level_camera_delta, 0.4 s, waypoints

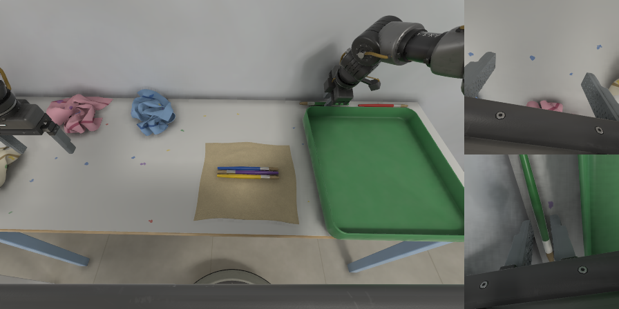R 336 534 608, 0 93 36, -2 36 -93, 23. L -450 432 323, 0 100 0, -100 0 0, 110. Base. Head 0 55. Camera 569, 0 82 57, 100 0 0

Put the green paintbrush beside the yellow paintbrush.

R497501501500500500500 L500500500
